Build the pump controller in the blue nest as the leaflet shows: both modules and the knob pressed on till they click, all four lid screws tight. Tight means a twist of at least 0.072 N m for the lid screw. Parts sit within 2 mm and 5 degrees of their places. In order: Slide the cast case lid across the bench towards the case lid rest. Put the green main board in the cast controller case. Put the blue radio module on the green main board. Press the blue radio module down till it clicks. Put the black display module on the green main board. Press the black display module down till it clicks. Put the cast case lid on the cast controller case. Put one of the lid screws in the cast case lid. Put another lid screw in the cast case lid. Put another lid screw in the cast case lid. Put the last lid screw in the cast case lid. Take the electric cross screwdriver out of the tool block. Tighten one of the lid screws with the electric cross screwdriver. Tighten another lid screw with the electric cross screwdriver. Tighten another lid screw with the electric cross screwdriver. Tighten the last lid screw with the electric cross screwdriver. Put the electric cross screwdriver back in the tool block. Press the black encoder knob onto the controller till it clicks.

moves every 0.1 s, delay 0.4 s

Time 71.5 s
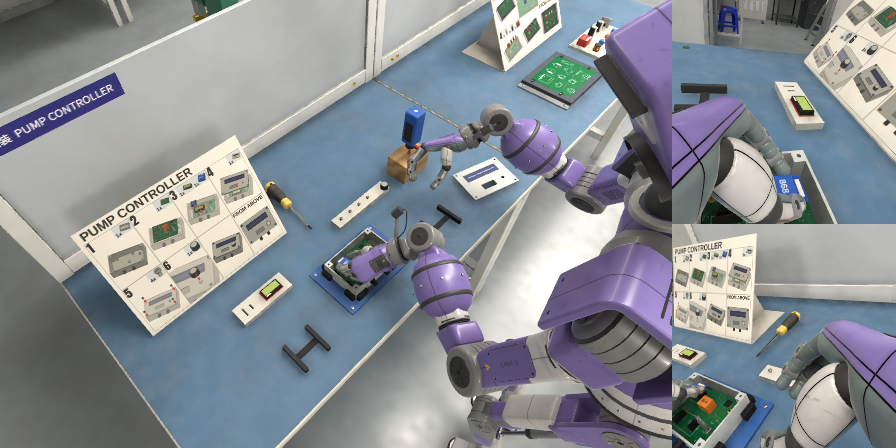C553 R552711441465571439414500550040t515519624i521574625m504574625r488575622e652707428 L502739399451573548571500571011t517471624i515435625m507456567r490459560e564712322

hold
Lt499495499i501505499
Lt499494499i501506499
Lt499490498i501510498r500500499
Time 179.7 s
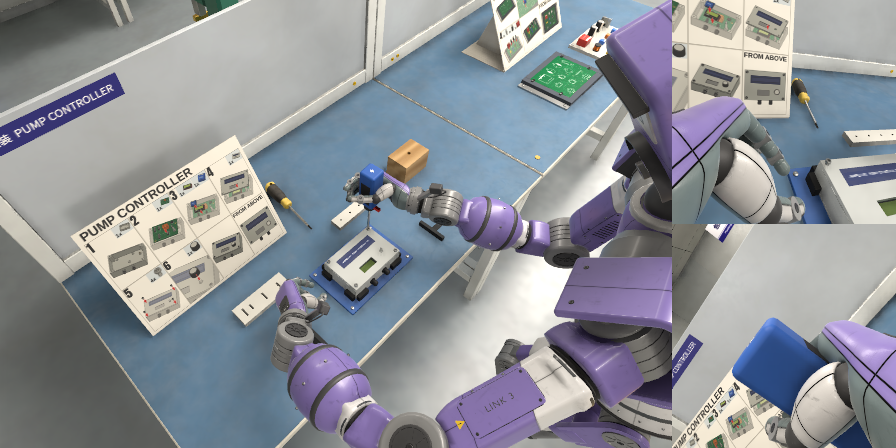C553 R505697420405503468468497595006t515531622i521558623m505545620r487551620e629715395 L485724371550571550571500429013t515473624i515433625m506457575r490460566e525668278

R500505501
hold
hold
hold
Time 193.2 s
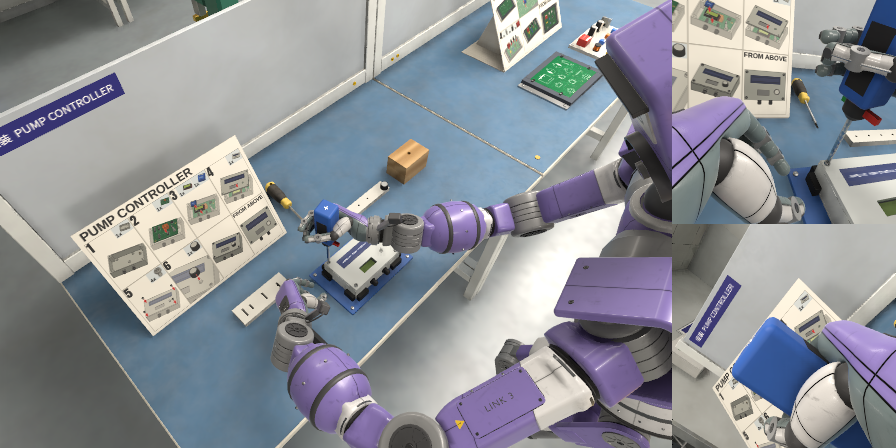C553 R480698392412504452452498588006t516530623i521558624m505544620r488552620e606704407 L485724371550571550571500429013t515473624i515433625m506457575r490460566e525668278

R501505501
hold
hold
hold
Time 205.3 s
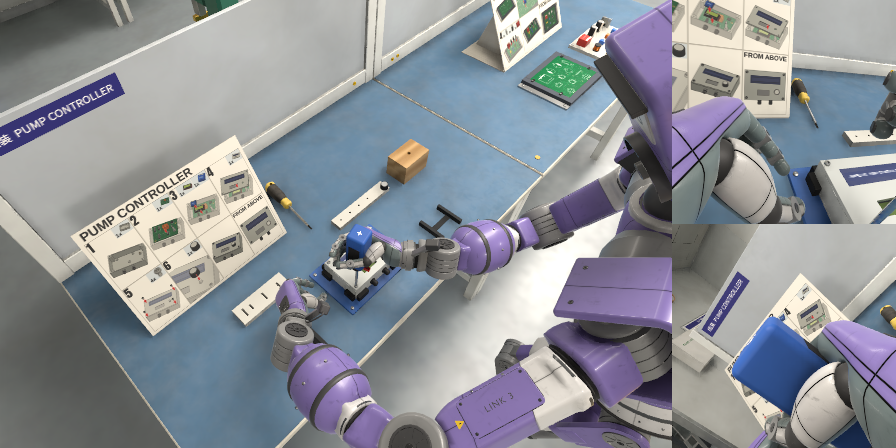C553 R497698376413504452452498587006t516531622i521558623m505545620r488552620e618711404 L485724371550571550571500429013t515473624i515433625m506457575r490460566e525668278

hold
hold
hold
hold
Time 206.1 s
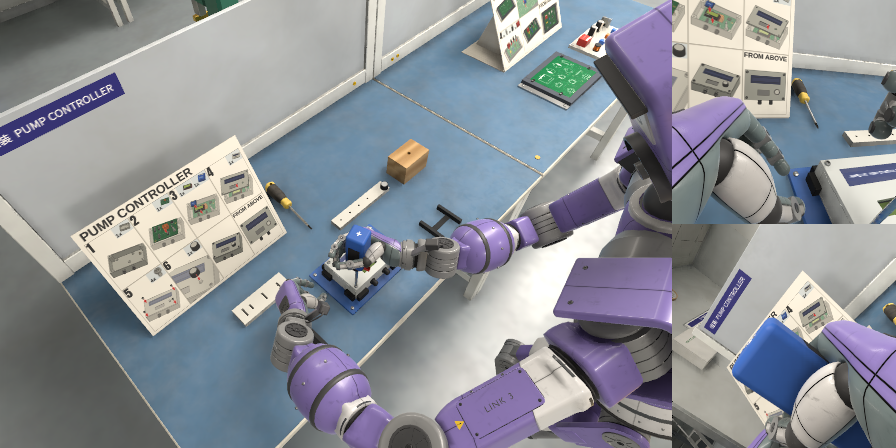C553 R497698375413504450450498587006t516531622i521559623m505545620r488552620e618711405 L485724371550571550571500429013t515473624i515433625m506457575r490460566e525668278

R501501499499495500500
R501500499499495500500
R501500499500495500500
R501500499500496500500
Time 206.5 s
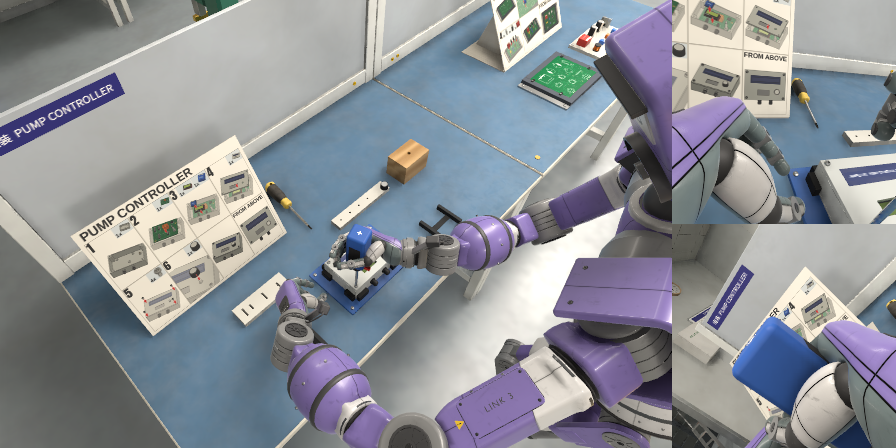C553 R498698375416504446446498584006t516531622i521558623m505545620r488552620e618710408 L485725371550571550571500429013t515473624i515433625m506457575r490460566e525668278

hold
R500499500500499500500
R500498500e499498503
R500496500e499497504
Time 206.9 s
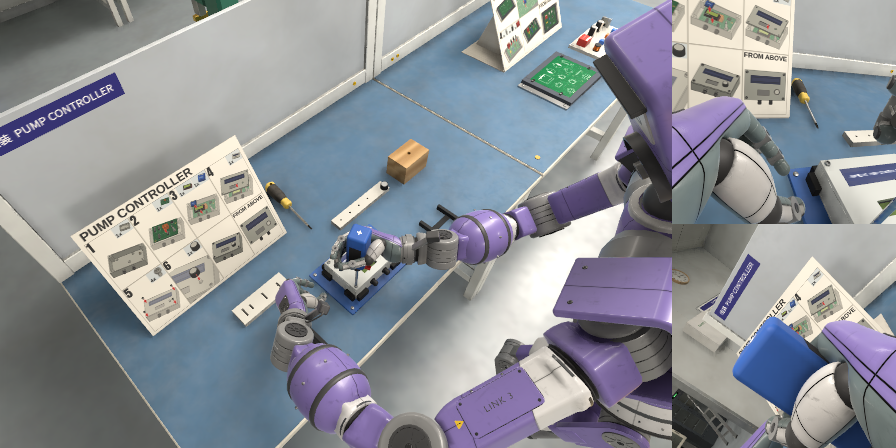C553 R498698374420504440440499580006t515531622i521558623m505545620r488552620e618709412 L485724371550571550571500429013t515473624i515433625m506457575r490460566e525668278

R500494500e498497504
R500494499t501512498r500499500e498498504
R500495499e498498504
R500495500e498497504
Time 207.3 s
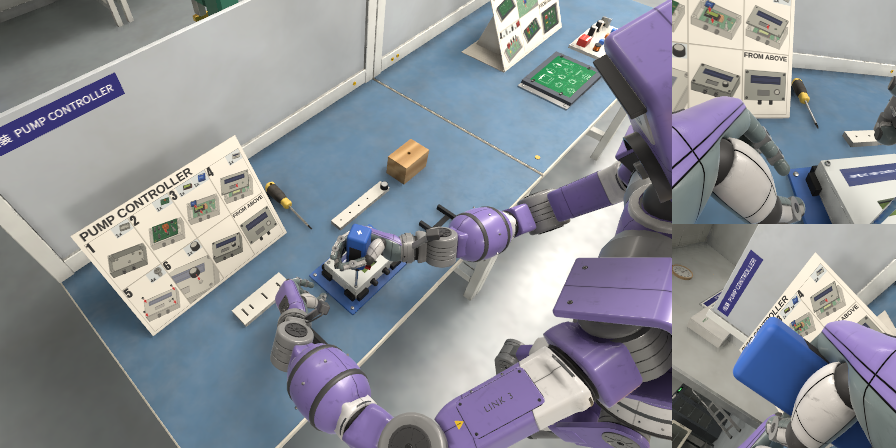C553 R498698374421504439439499579006t515531622i521558623m505545620r488552620e618708413 L485724371550571550571500429013t515473624i515433625m506457575r490460566e525668278

Re499498503
hold
hold
hold
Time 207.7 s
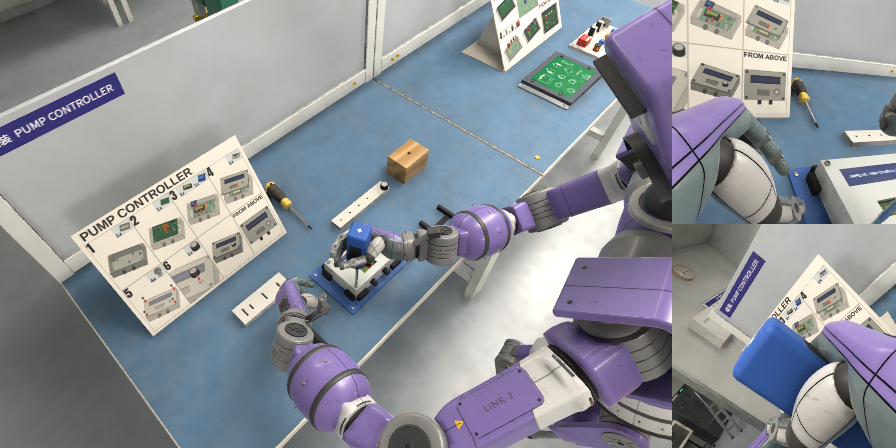C553 R498695374421504439439499579006t515530623i521558623m505545620r488552620e617707414 L485724371550571550571500429013t515473624i515433625m506457575r490460566e525668278

R502497506t502513497m500500501r500498499
R505495513500501500500
R508493521500502500500e508496516
R511492528500503500500e513497517
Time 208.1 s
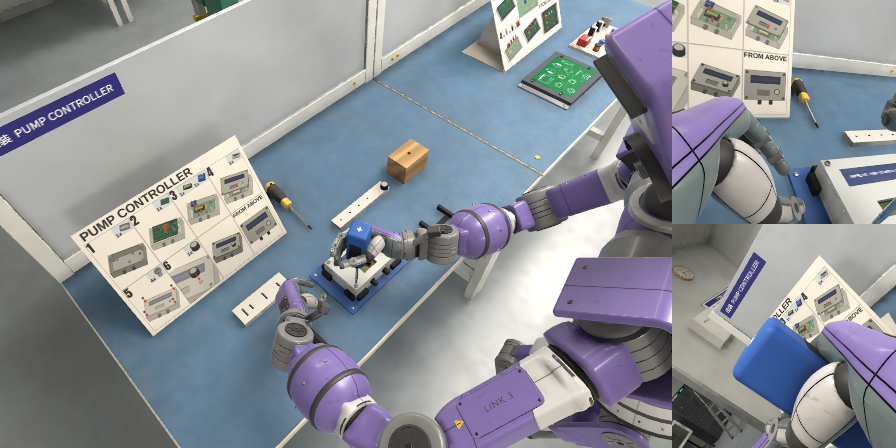C553 R498695374421504439439499579006t515530623i521558623m505545620r488552620e617707414 L485725371550571550571500429013t515473624i515433625m506457575r490460566e525668278

R514490537501504500500e518498518
R516491542501504499500e521496522 L501500501t500503500i500497500
R517493545500504499500m500499499e522492525 L503500505500499500500t500506500i500494500
R517496547500505500500e524491524 L506500511t500506500
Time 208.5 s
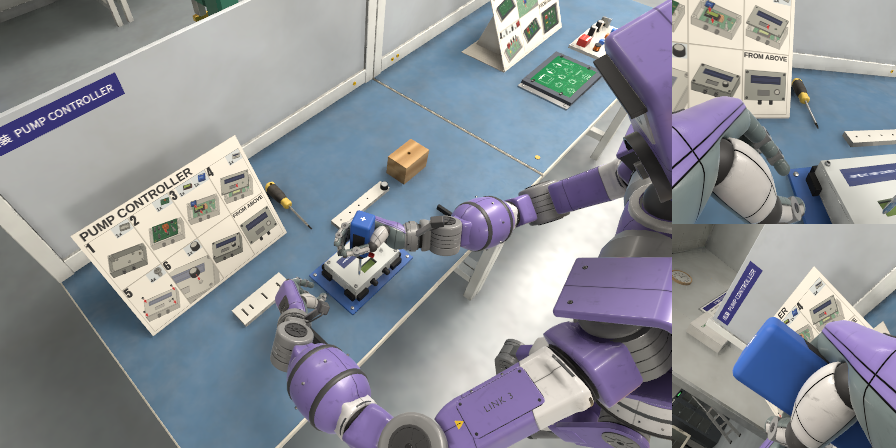C553 R501692383419503441441498581006t516531622i521558623m505545621r488552620e621706420 L485724371550571550571500429013t515473624i515433625m506457575r490460566e525668278

R518498549500505500500e525492522 L510502519501497500500
R518499548500505500500e526495515 L513502525501496500500
R518499548500505499500 L517502532501495500500
R518498547500505499500 L519501538501494500500
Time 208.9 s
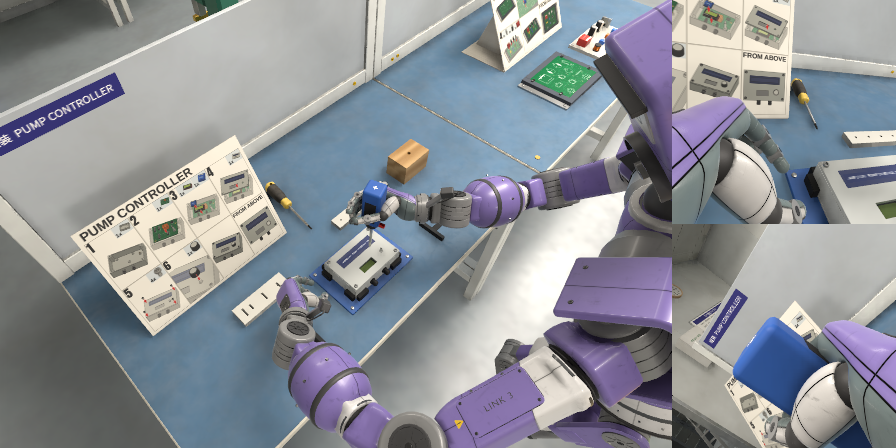C553 R508689403415504447447498585006t516531622i521558623m505545620r488552620e631704429 L486725373550571550571500430020t515478624i515429625m506457575r490460566e525668279

R517499547500505500500 L521503541501494499500
R516498545500504500500 L521502540501494499500e485482528
R513499535500503499500 L517502531501494500500e484475528
R510499527501503499500e511497504 L513500524501496500500
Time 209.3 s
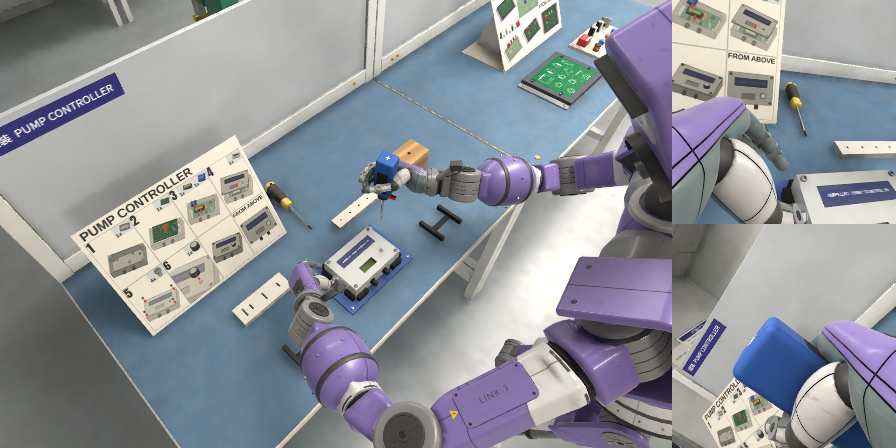C553 R516689424412504453453499588005t516531622i521558623m505545620r488552620e642701436 L492726387546570555576500435022t515479624i515427625m506457575r490460566e523668283

R508500521500503499500e508500500 L511501518500498499500
R508499520500503500500e508496504 L510501518500497499500
R509498524501503500500 L511501522501496500500
R513500535500503499500 L516503531501495500500
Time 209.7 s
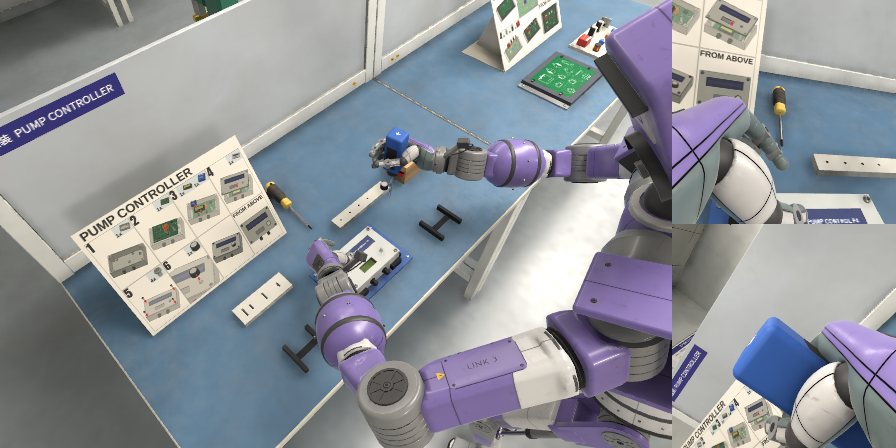C553 R522689440410504458458499591005t516531622i521558623m505545620r488552620e649697440 L500726401542568559581501441022t515479624i515427625m506457575r490460566e518662294

R517498545500504499500 L520502539501493500500
R518499549500505500500 L521503543501492500500
R518499549500505500500 L522503544501492500500e520532536
R518499547500505499500 L523503544501493500500
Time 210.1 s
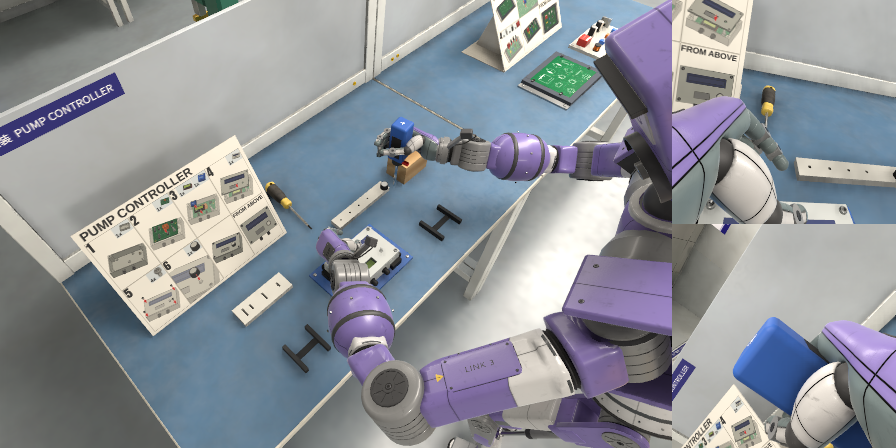C553 R526688452408504462462499592005t516531622i521558623m505545620r488552620e653695443 L505726412540568562583501445022t515479624i515427625m506457575r490460566e522675298

R516498543500505499500 L523502543502493500500
R514501536500504499500 L523503543502493500500
R510504527501503499500 L522503542501493500500e526515542
R505508515 L523503542501494500500e523507543
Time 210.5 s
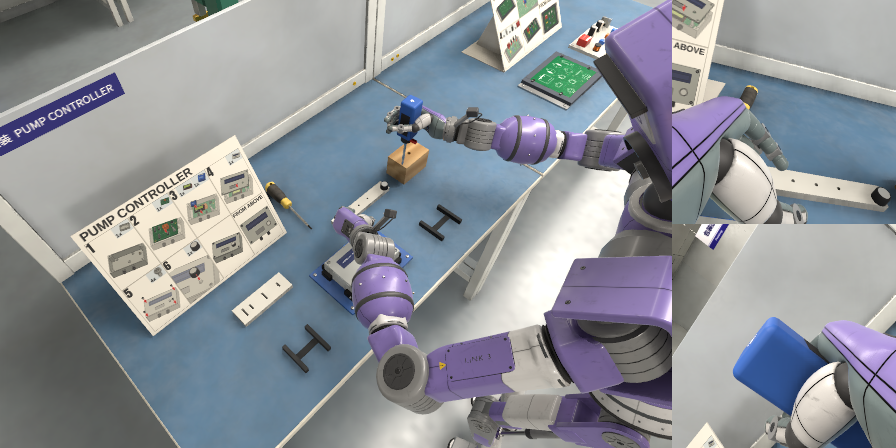C553 R533688473405504468468499595005t516531622i521558623m505545620r488552620e658690447 L515727431534566567589501454022t515479624i515427625m506457575r490460566e530689313

R502510505500501500500 L521506538501494500500e523504540
R501507500 L514513527501495500500
L509517517
L504516507500499500500
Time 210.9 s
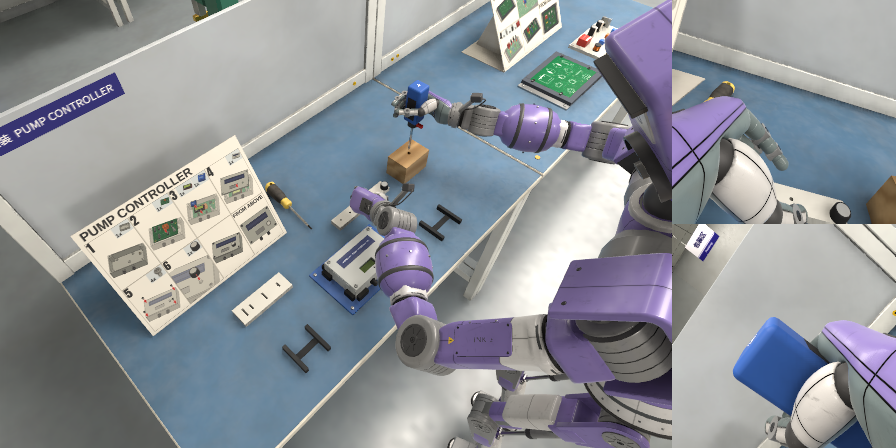C553 R538690486404505472472499596005t516531622i521558623m505545620r488552620e659688448 L524729450528565571593501463022t515479624i515427625m506457575r490460566e541695332

L502512501
L501506500
R500499500
hold
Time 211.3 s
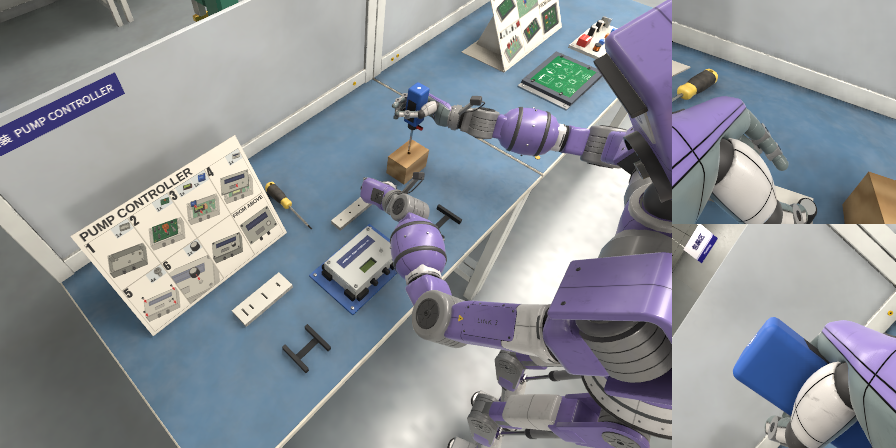C553 R538692486404504473473499596005t516531622i521558623m505545620r488552620e659690447 L528735458525564573594501467022t515479624i515427625m506457575r490460566e548697341

L500500499
R500501500500500499500
R500503501500501499500
R500506501501502498500
R500509500t500512497
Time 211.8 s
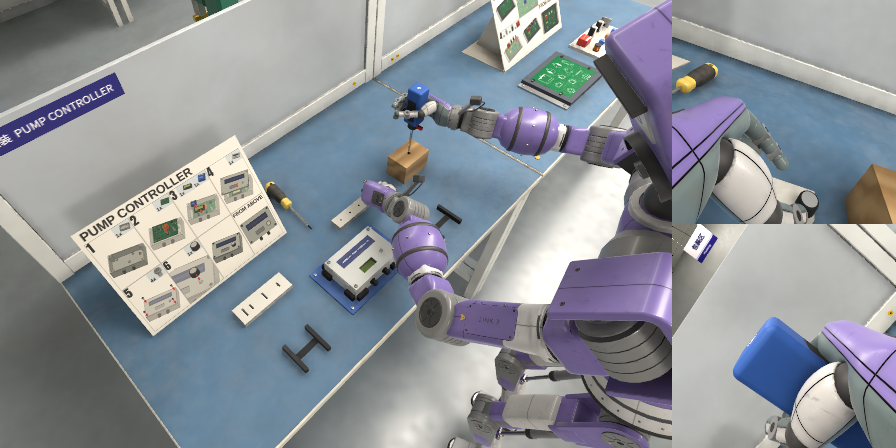C553 R538691486404504473473499596005t516531622i521558623m505545620r488552620e659689447 L528736458524564573595501467022t515479624i515427625m506457575r490460566e549697341

R500510500
R500512500
R500514500500500500500
R501522500
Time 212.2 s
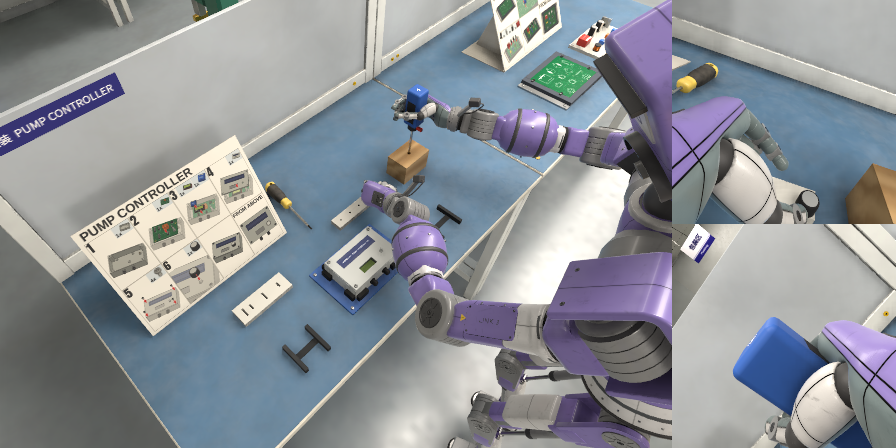C553 R538694486404506474474499597005t516531622i521558623m505545620r488552620e658691446 L528736458524564573595501467022t515479624i515427625m506457575r490460566e549697341

R501531500
R501536500t499515495i499494498m499503502r500501501
R499514501
R500510499
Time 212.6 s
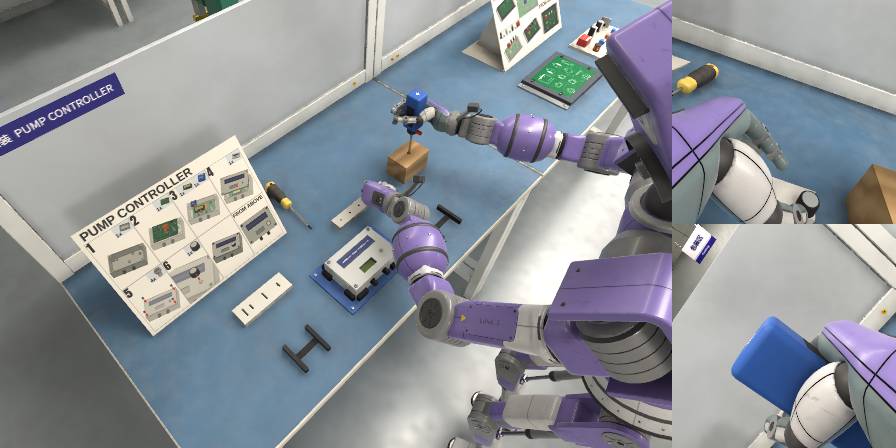C553 R538697486404505474474497596005t518531622i521558623m505545620r488552620e657693444 L528736458524564573595501467022t515479624i515427625m506457575r490460566e549697341

R501507500t501512497m500500501r501497499
R500504501
R500501500
hold
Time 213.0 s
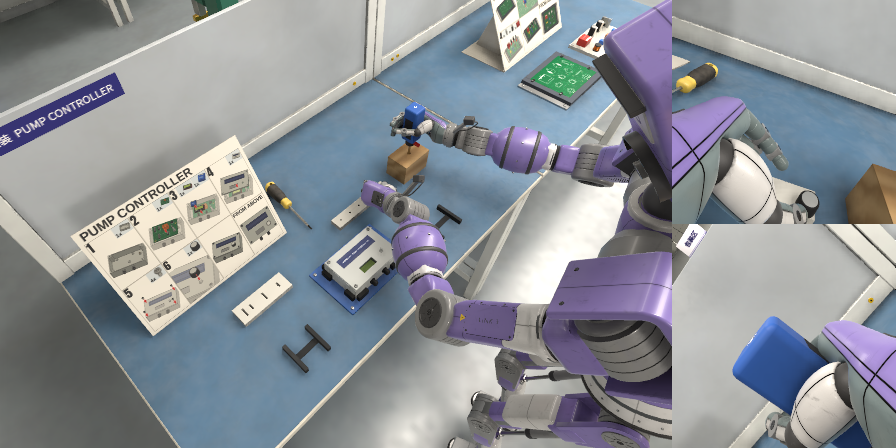C553 R538708486404505474474499597003t517534621i521557623m504547622r487554621e654699439 L528736458524564573595501467022t515479624i515427625m506457575r490460566e549698341

hold
R500500500t501508498i500497499r500499500 L502501505
Rt500502500i500499500 L504501510
Rt500499500i500501500m500501500r500501500 L505501515500500501500
Ri500502500m500502500r500502500 L506503516e506492519
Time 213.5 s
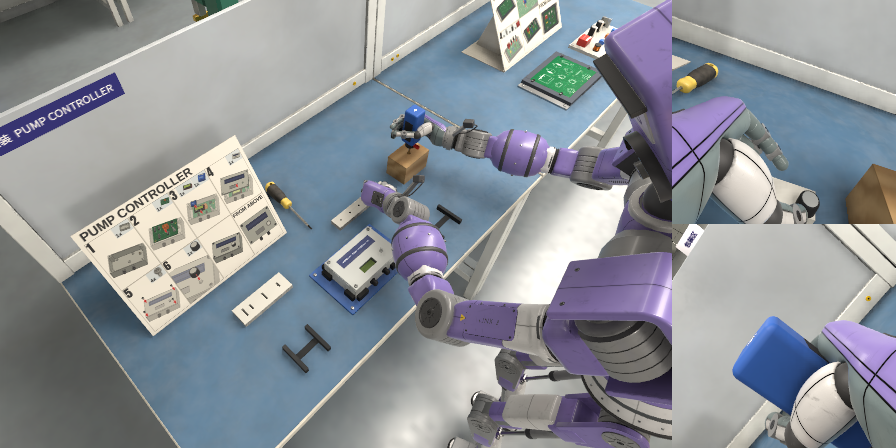C553 R538709486403505474474499597004t517533621i521557623m504547623r488552620e654699438 L528736458524564573595501467022t515479624i515427625m506457575r490460566e549697341

Rt500500499i500502500m500503500r500503500 L505505514e504491517
Rt500500499i500502500m500503500r500503500 L503508509e504494512
Rt500494501i500509501m500511501r500506500 L502510504e503496508
R501499500t499486502i500519502m500522502r500519500 L501510500e502498504
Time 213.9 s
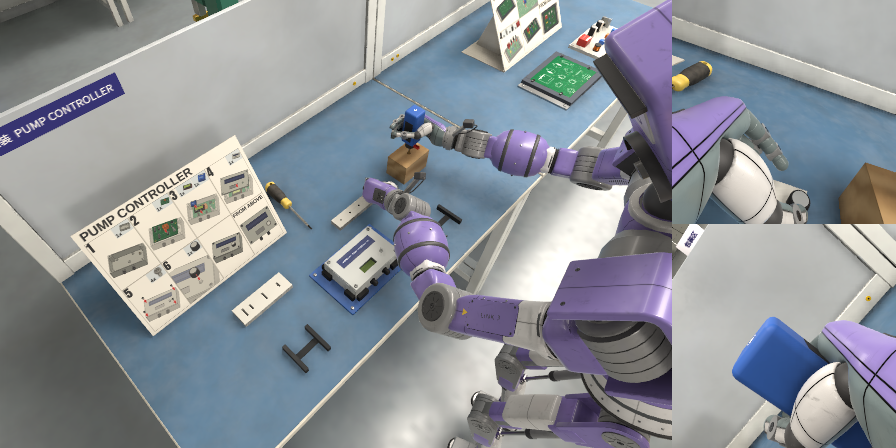C553 R538710486403505474474499597008t517529622i521558623m504548622r488553621e654699438 L530737463524564573594502467022t515479624i515427625m506457575r490460566e552695348

R506499501t499477502i500527501m500526502r500522501 L500509499e502498503
R513501503t499478502i500523501m500525502r500523501 L500509500t500497500i500502500e501499503
R521499506t499483501i500517501m500522501r500517501 L500505501t500494500i500504500e501499502
R528499508t499493500i500506500r500513500 Li500504500
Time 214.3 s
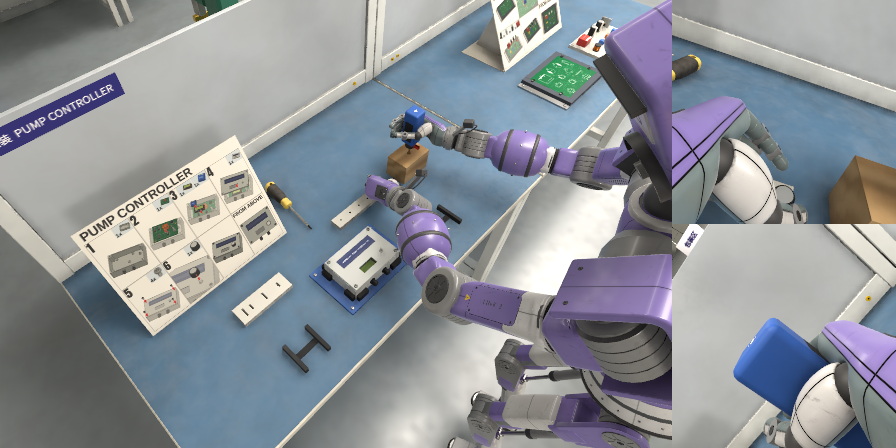C553 R538709486403505474474499597020t517526622i521565624m504556623r488559621e654699438 L531741466524564573594502467022t515479624i515427625m506457575r490460566e553693351

R533497509t500499500i500499500 Lt500496500i499504500
R537499509 Lt500496500i500504500
R538498506500498499500t500501500i500499500 Li500505500
R537497502501496496500 Lt500496500i500505500
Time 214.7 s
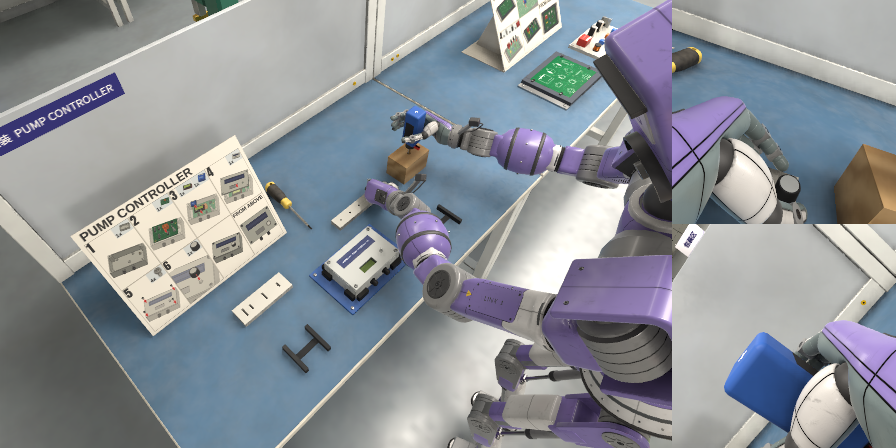C553 R545709488403506474474499597075t515501624i521594626m504588626r488587622e661697439 L531744466524564573594502467017t515475624i515430625m506457574r490460566e554693352

R536496494504494492500 Lt500496500i500505500
R535496487505492488500 Lt500498499i500502499
R534496484505490487500 Lt500494498i501506498m500500498r500500498
R533495484505490486500 Lt500492497i501508497m500500497r500500497
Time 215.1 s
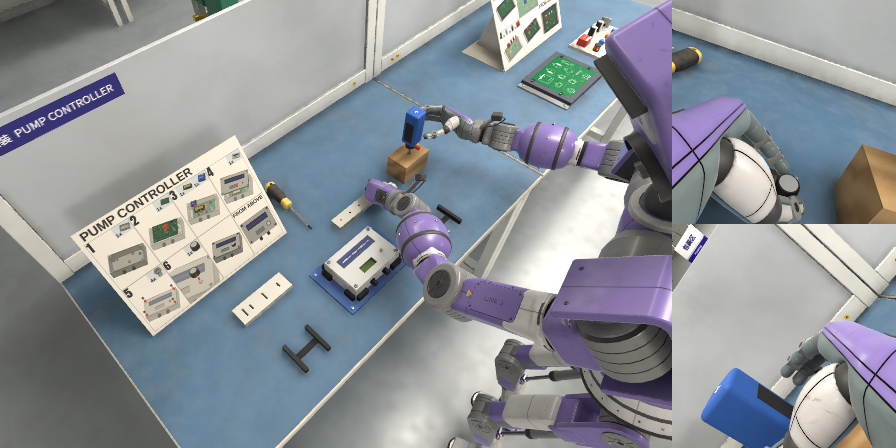C553 R561708491404507473473499596075t515502624i521592625m504592625r488592622e675691440 L531744466524564573594502467011t515471624i515435626m506457574r490460566e554693352

R530496485505490487500e525456506 Lt501492498m500500497r500500497
R526496486504491489500e518463503 Lm500500497r500500497
R520498490503494492500e512471502 Lm500500497r500500497
R512498494502496495500e507482501 Lm500500497r500500497
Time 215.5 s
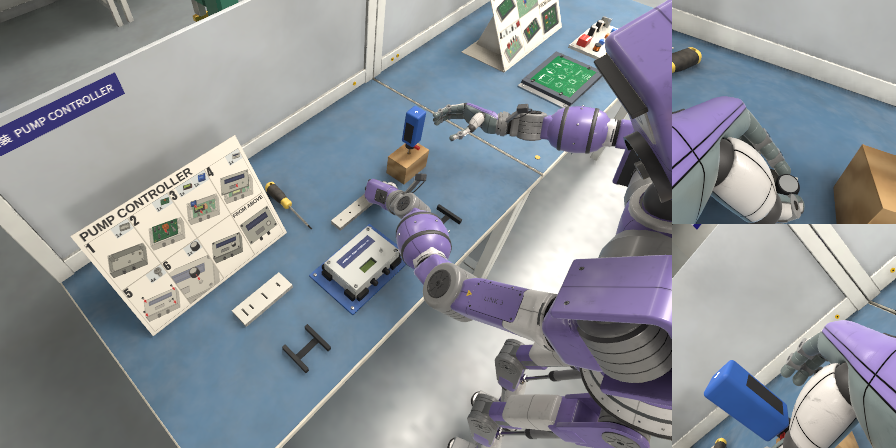C553 R576707485411526463461498592075t515502624i521592625m504592625r488592622e690672444 L531744466524564573594502467009t515470624i515436625m506457573r490460565e554693352

R506500497e503491501
Re500497501 Lm500500497r500499497
R500499500
hold
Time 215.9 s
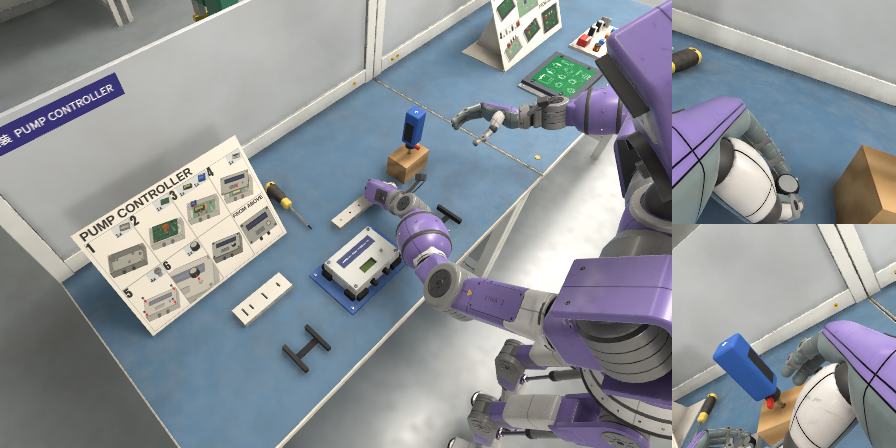C553 R587706480420541456452500588075t515502624i521592625m504592625r488592622e696660445 L531744466524564573594502467009t515470624i515437625m506456570r490460561e554693353

Lt500492498m500500497r500499498
hold
L500496500
L500493500m500499498r500499499
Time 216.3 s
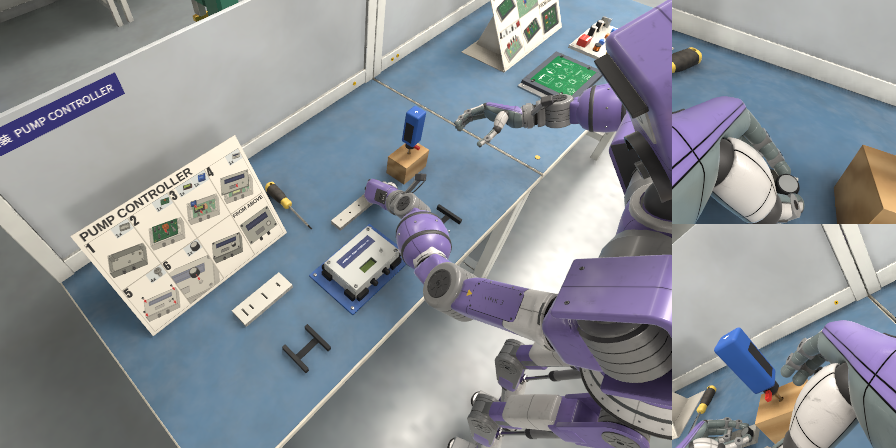C553 R587706479421542455451500587075t515502624i521592625m504592625r488592622e696659445 L531744466524564573595502467009t515470624i515437625m507456566r490459558e554693353

L500491500e489496497
L500489499e487494497
L499483499
R500500500 L499476499
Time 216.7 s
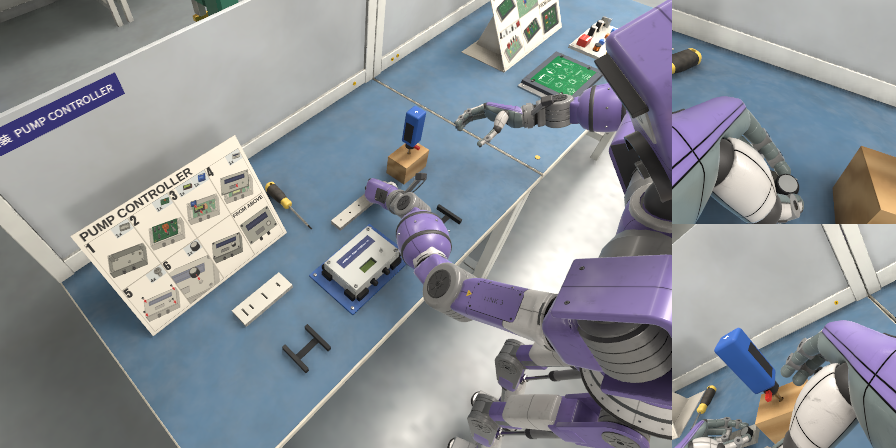C553 R587706480421542455451500587075t515502624i521592625m504592625r488592622e696659445 L531742466524564573594502467009t515470624i515437625m507456563r490458556e553693352

L499473492
L498471482
L496481468e476502465
L495493456e481509455
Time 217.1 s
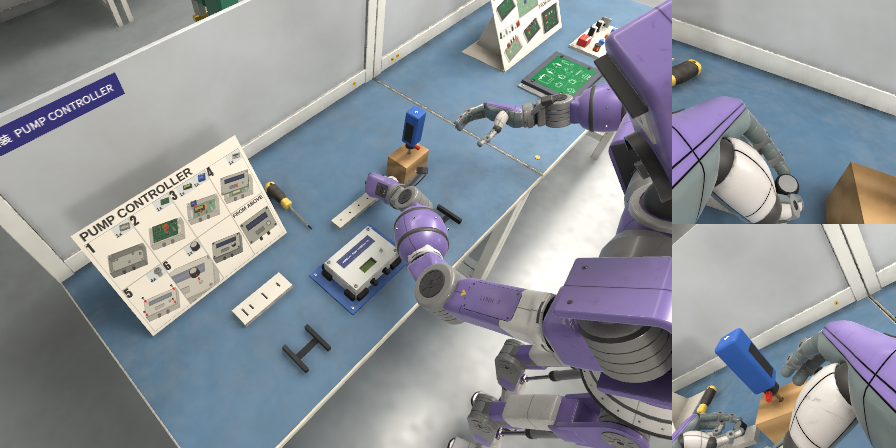C553 R587706480421542455451500587075t515502624i521592625m504592625r488592622e696659445 L531735466524564573595502468009t515470624i515437625m507455562r490457556e548690350

L494500451
L494500451
L494501451
L494501451e491499451
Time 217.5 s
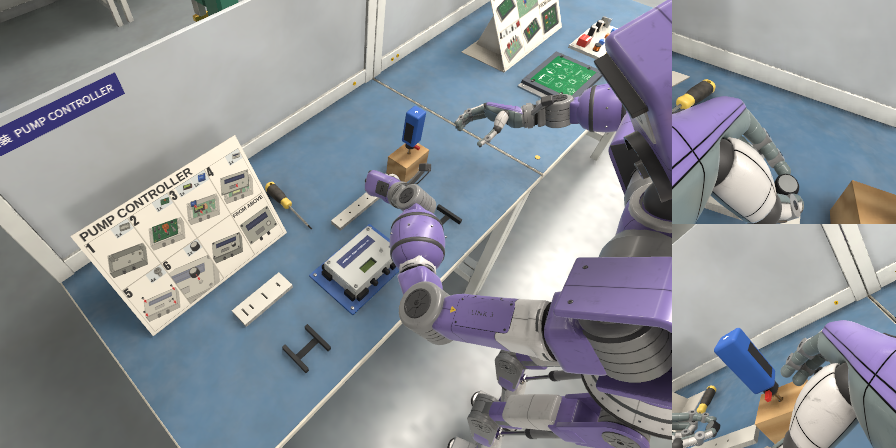C553 R587706480421542455451500587075t515502624i521592625m504592625r488592622e696659445 L530727453523564573595502468009t515470624i515437625m507455562r490457556e539692335

L494501452e492495452
L494502452e494494452
L494502454e497492455
L495501458e499490458
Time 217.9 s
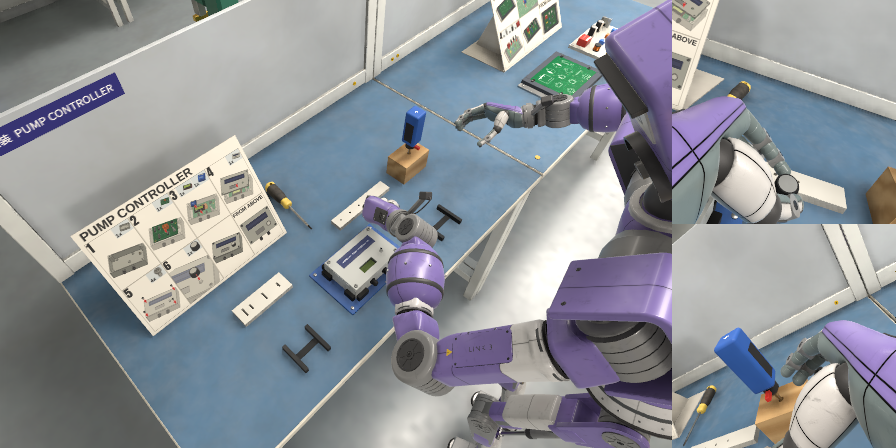C553 R588706480421542455451500587075t515502624i521592625m504592625r488592622e696659445 L527726431523564573595502468009t515470624i515437625m507455562r490457556e535694313

L496502468e501492468
L496506476e502495477
L498509487e503499487
L500510495e504502496
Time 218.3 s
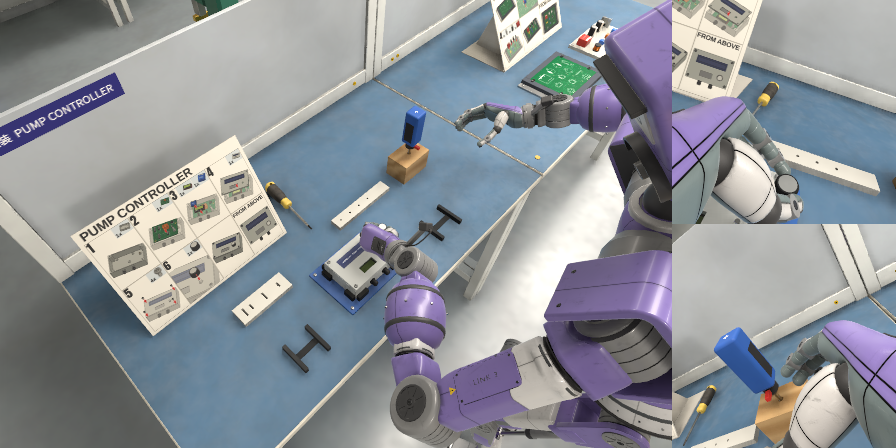C553 R587706479421542455451500587075t515502624i521592625m504592625r488592622e696659445 L525726412524564573595502468009t515470624i515437625m507455562r490457556e533690294

L500507499e502502499
L499502500
hold
L500500500
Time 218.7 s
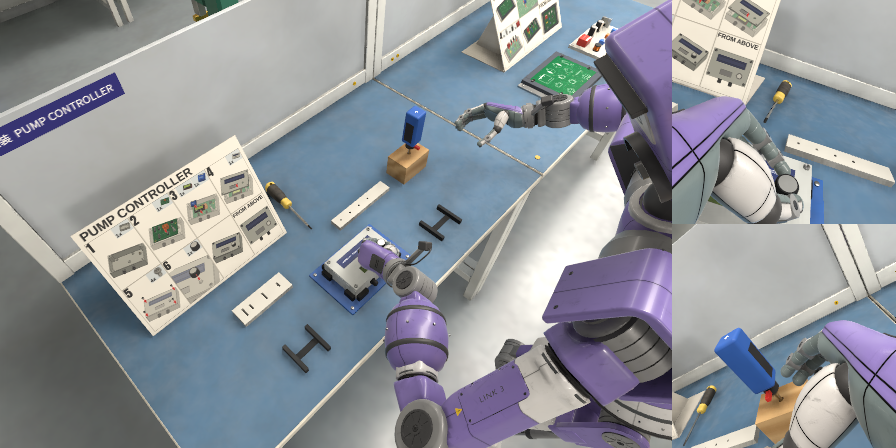C553 R587706479421542455451500587075t515502624i521592625m504592625r488592622e696659445 L524730405524564573594502467009t515470624i515437625m507455562r490457556e535690288

hold
L501500501500498501500
L502501502500497501500
L502502502
L501503501
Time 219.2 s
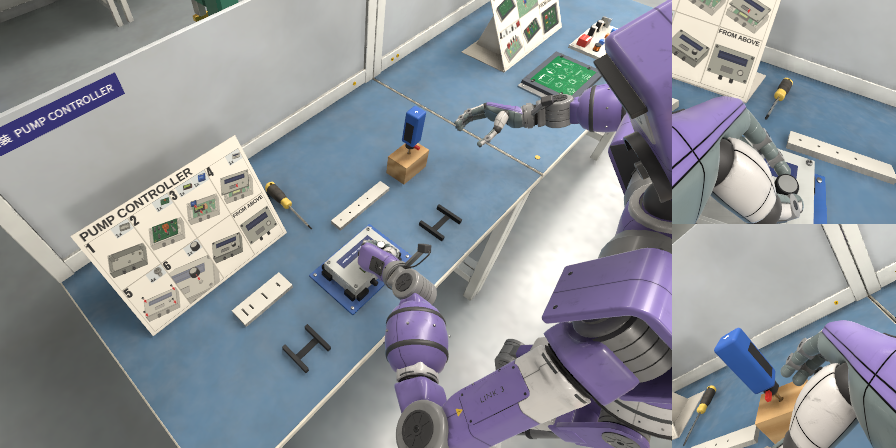C553 R587706479421542455451500587075t515502624i521592625m504592625r488592622e696659445 L524730405524564573594502467009t515470624i515437625m507455562r490457556e535690288

L500504500
L500504500
L500504500
L500503500
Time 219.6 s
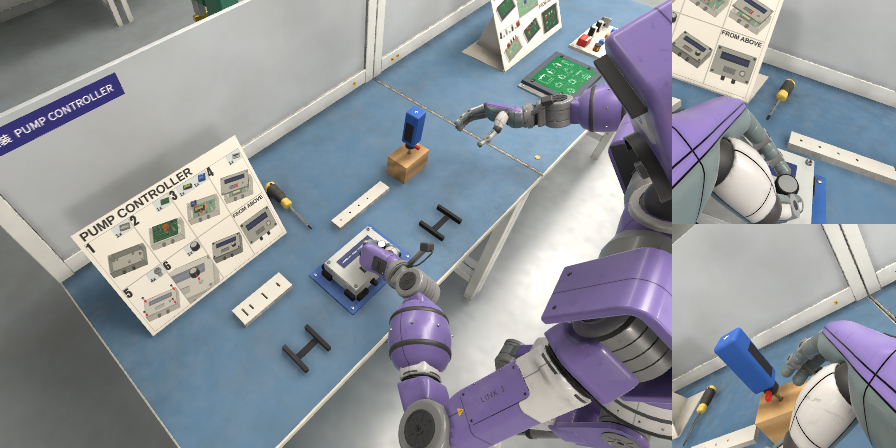C553 R588706480421542455451500587075t515502624i521592625m504592625r488592622e696659445 L525731406521565573595503470009t515470624i515437625m507455562r490457556e536692288

L500502500
hold
hold
hold
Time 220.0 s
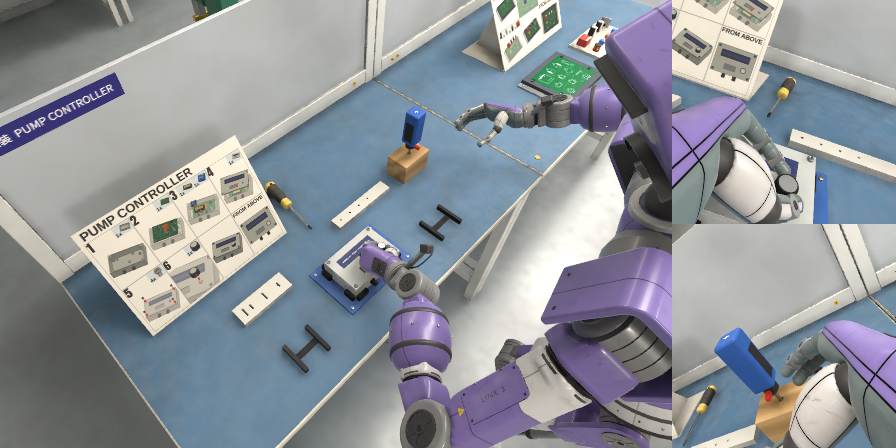C553 R588706479421542455451500587075t515502624i521592625m504592625r488592622e696659445 L525733406521564573595503470009t515470624i515437625m507455562r490457556e537693289

Lt502483495i502515496m500500502r500500501
Lt504472489i505526490
L500502500t504466485i506532485m500500501
L500504500
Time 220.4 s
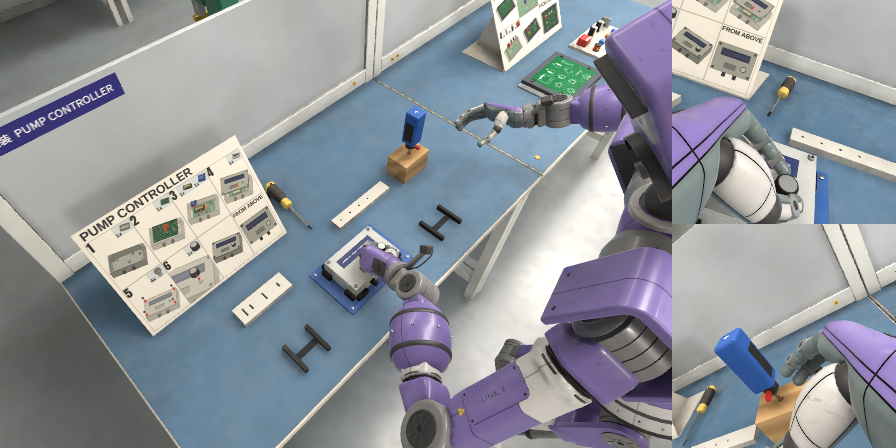C553 R587706479421542455451500587075t515502624i521592625m504592625r488592622e696659445 L525733406521564573595503470009t515470624i515437625m507455562r490457556e537693289

L500504500t504467485i507533484m500500499r500500499
L500505500
L500506500
L500507500
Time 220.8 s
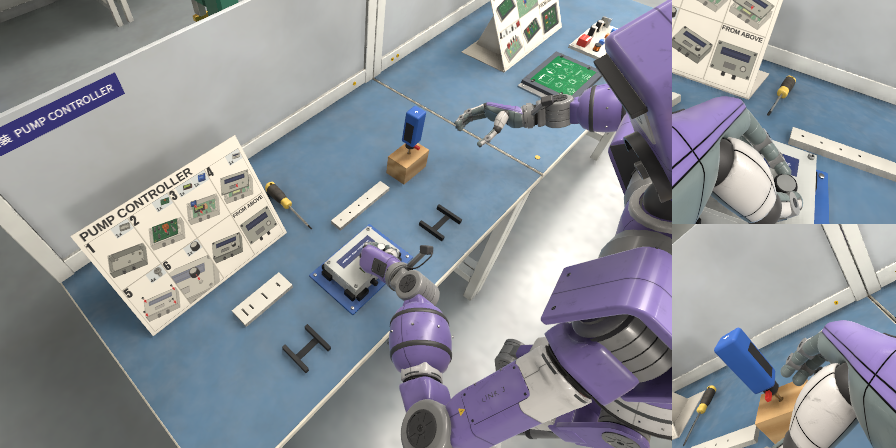C553 R588706480421542455451500587075t515502624i521592625m504592625r488592622e696659445 L525734406522564573595503470006t515468623i516438625m507455564r490457557e537693289

L500508499
L500509499
hold
L500507499
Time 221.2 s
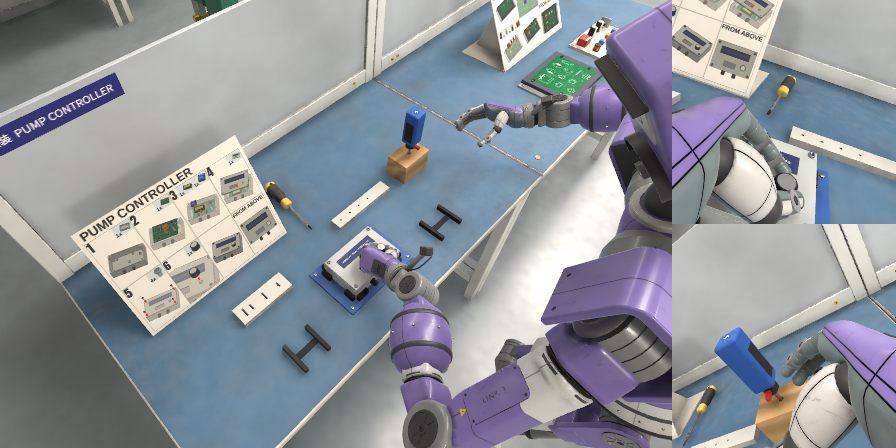C553 R588706479421542455451500587075t515502624i521592625m504592625r488592622e696659445 L525734406521564574595503470006t517468623i515438625m507455563r490457556e538694289

L500504499t499467485
L500502499
L500500499
L500498498
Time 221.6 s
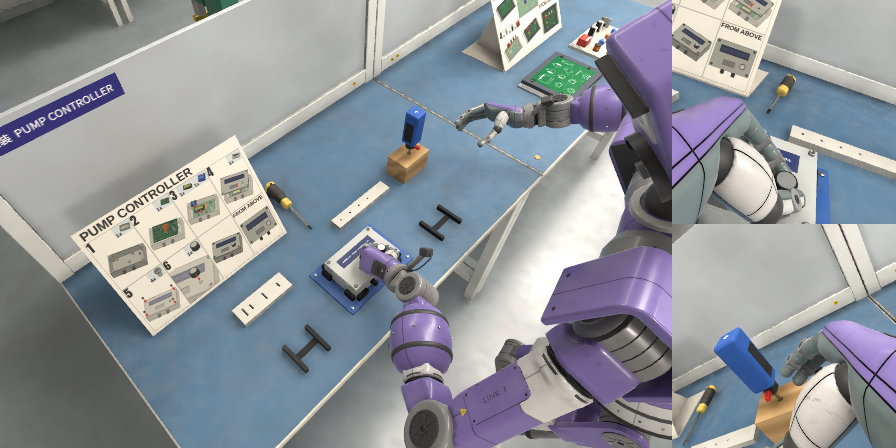C553 R588706480421542455451500587075t515502624i521592625m504592625r488592622e696659445 L525735406521564574595503470006t518468623i515439625m507455563r490457556e538694289

L500498498499500500500
L499499499
hold
hold
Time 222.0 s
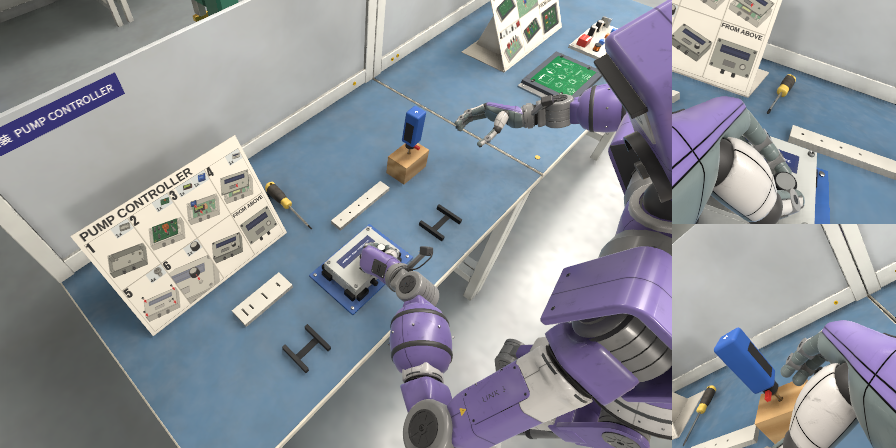C553 R588706480421542455451500587075t515502624i521592625m504592625r488592622e696659445 L525734406521564573595503470006t517467623i515438625m507455563r490457556e538694289

Lt500483494i503517494
Lt500501500i500501500
Li500499500
Lt500501500i500499500
Lt500501500i500499500
Lt500502500i500498500
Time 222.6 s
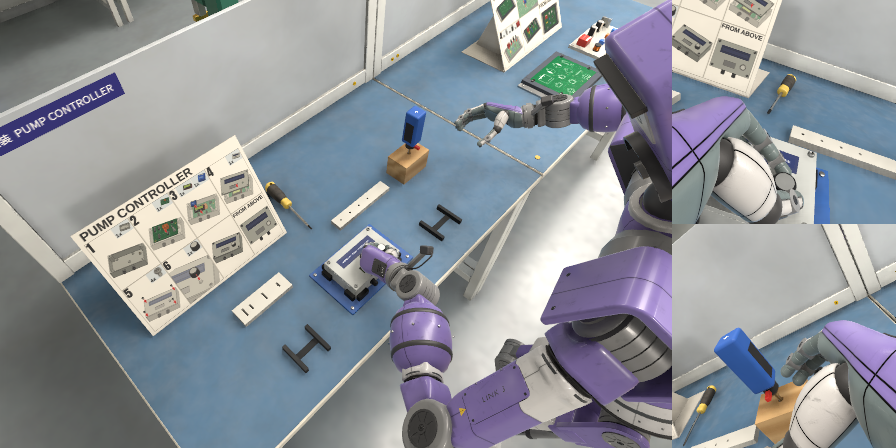C553 R587706480421542455451500587075t515502624i521592625m504592625r488592622e696659445 L525734406521565573595503470007t516469624i515438625m507455563r490457556e538694289

Lt499509500i500491500m500500503r500501504
Lm500501504r500501505
Lt499506500i500495500m500500507r500501505
Lm500500506r500501505
L500497500m499500506r500501505
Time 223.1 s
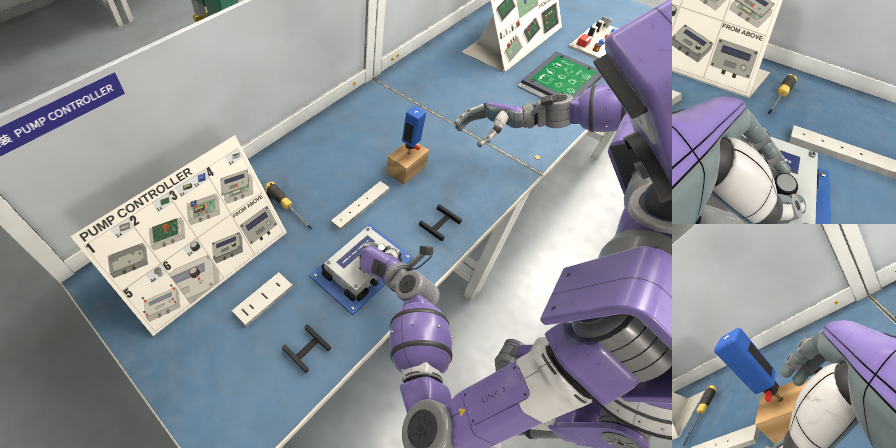C553 R587706480421542455451500587075t515502624i521592625m504592625r488592622e696659445 L525734406521565573595503470014t516473624i515433625m507456563r490457557e538693289

L500492500m499501504r500501504
L500486499m500500502e493491498
L499483497m500500501e491488496
L497483491500502500500m500500501
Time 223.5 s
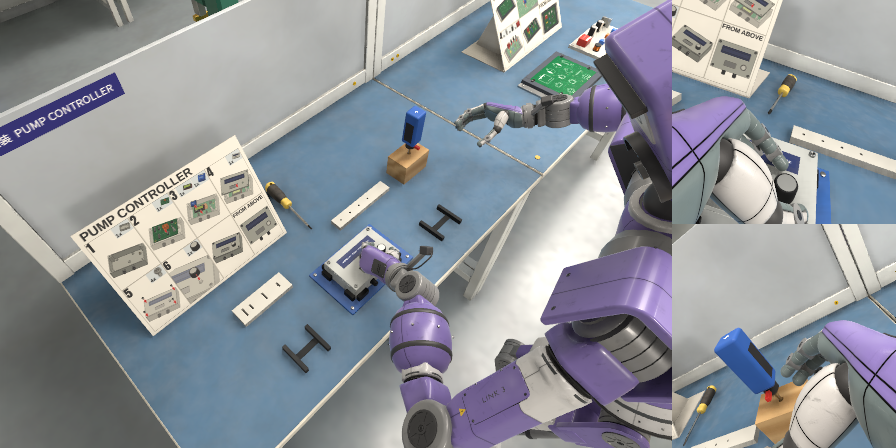C553 R587706480421542455451500587075t515502624i521592625m504592625r488592622e696659445 L525734406521565573595503470023t516479624i515428625m506456571r490459564e537693289

L496485483500504499500m500500501
L492486474500506499500
L490486466500508499500
L488485461500509499500
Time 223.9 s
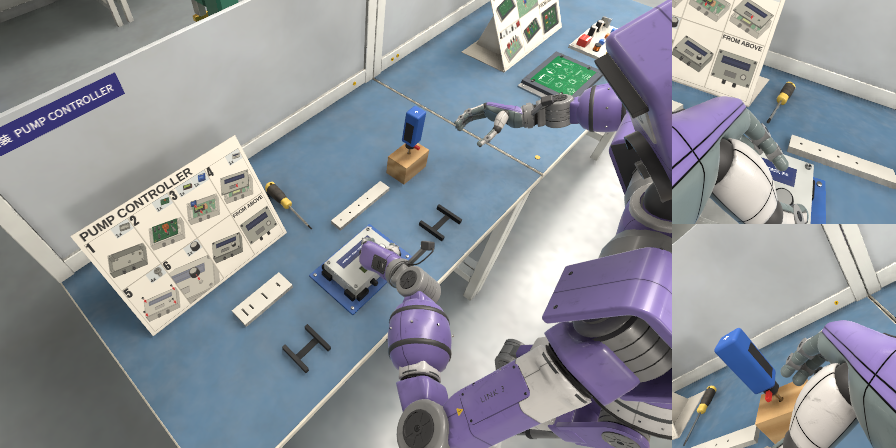C553 R587706480421542455451500587075t515502624i521592625m504592625r488592622e696659445 L524727404522565573595503469022t516479624i515428625m506457574r490460566e534689286

L488484458500509499500
L488484457500509499500
L488484459500510499500
L490487467499508499500
